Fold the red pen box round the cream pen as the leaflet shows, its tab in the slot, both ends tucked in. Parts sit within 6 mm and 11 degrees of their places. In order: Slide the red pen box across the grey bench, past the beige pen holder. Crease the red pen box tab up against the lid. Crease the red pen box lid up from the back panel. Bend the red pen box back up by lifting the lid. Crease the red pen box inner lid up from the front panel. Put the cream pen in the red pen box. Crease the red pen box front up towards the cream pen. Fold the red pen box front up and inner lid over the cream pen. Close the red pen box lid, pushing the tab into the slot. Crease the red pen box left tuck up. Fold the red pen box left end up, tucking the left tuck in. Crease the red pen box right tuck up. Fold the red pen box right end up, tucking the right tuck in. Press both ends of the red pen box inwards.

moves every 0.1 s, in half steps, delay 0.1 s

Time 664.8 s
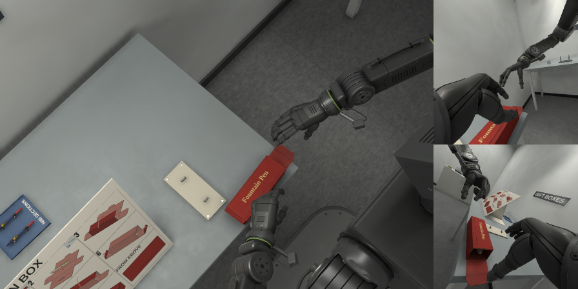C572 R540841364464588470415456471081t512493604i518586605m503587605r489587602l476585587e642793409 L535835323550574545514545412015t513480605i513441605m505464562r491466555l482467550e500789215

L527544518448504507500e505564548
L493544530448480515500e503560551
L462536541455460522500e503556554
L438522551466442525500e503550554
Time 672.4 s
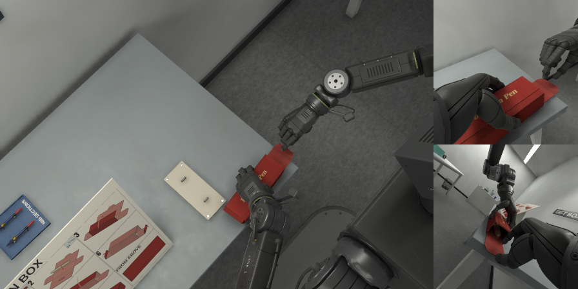C572 R540861366464586464436449442013t513522604i513557605m505536562r492534556l482533550e636805402 L522860341527591533570505428059t513495605i518423605m503424605r490426603l477428592e508816237

R496506496 L497488494510500493500
R493514490
R490516484
R490512484
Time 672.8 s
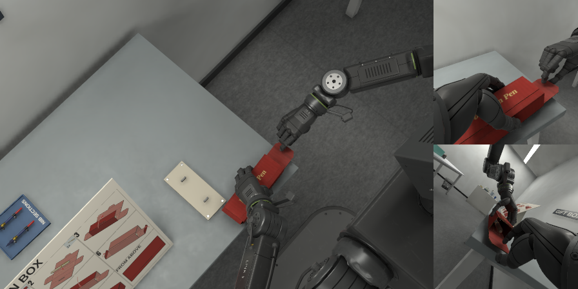C572 R539862366464586464436449442013t513522604i513557605m505536562r492534556l482533550e635806402 L521858341530588538570506429059t512495604i518423605m503424605r490426603l476426592e507814234

R490506484
R493502487
R493500487507502496500 L503502500499500501500
R494500489518502490500 L504506501494500503500
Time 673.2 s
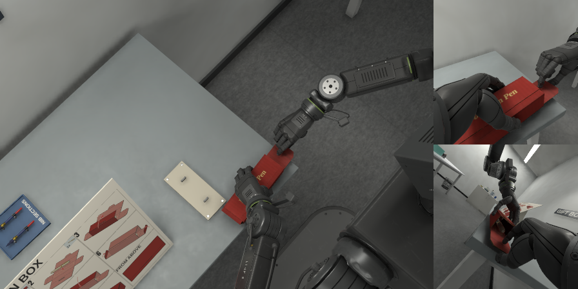C572 R537864364464586464436450442013t513522604i513557605m505536562r492534556l482533550e633808401 L521858341530587538570506429059t512495604i518423605m503424605r490426603l476426592e507814234

R496502490530504485500e464448547 L506510503491500506500
R497502492535504482500 L504512504490500507500
R499500493535504482500 L503510503491500508500
R499498490535504482500 L501506501
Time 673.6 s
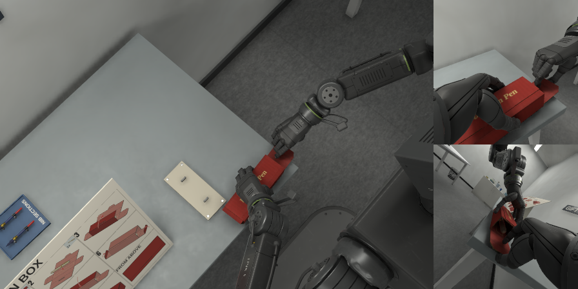C572 R536865363471593477432463437013t513521604i513557605m505536562r492534556l482533550e628802407 L521859341528590534570505429059t512495604i518423605m503424605r490426603l477426592e508816236

R499500490535504482500
R496500493538506482500
R494500497531506486500
R496502499521504490500i499499500
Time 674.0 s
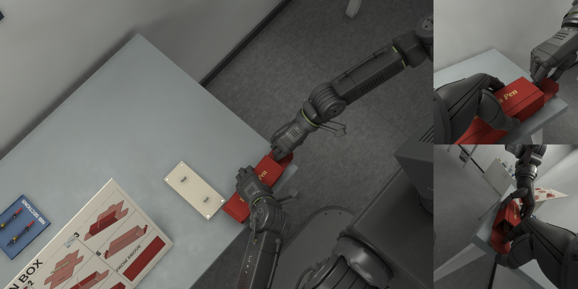C572 R536865362480598497428484433014t512520604i513557605m505536562r492534556l482533550e622798410 L521860342526591532570506428059t512495604i518423605m503424605r490426603l477426592e508816237

Rt501502500
hold
Rt500503500
Rt500503500
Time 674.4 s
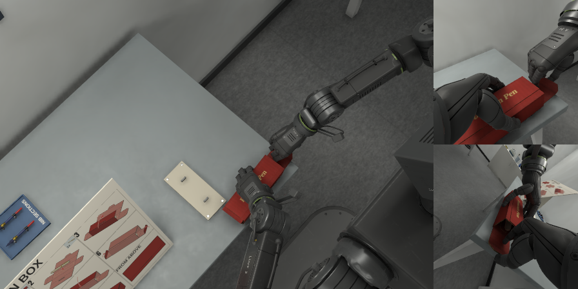C572 R536865362484599506426493433014t513520605i513557605m505536562r492534556l482533550e621800409 L521860341526591532570505428059t512495604i518423605m503424605r490426603l477426592e508816237

Rt500503500
Lt501486500m501503500
hold
Ri500497500
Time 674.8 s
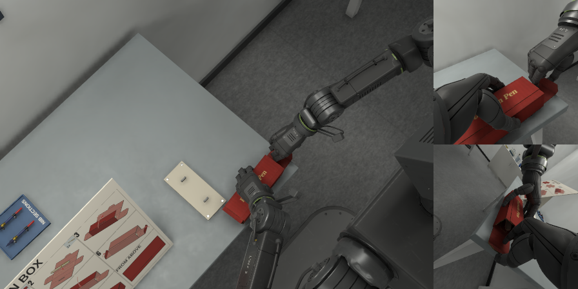C572 R536865362484599506426493433013t513521605i512557605m505536562r492534556l482533550e621800409 L521860341526591532570505428059t512495604i518423605m503424605r490426603l477426592e508816237

R504500499i501494500
R507498499504502499500t500501500
R508498500i501493499
Ri501492499
